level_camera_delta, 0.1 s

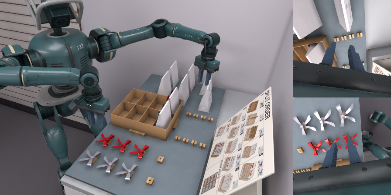R -186 590 699, 1 100 1, -92 0 39, 24. L 288 574 1013, -2 100 -3, 66 -1 -75, 30. Base. Camera 778, 1 55 83, 100 -1 0

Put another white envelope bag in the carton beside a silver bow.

R500500500 L532505536503463498500 B500500500
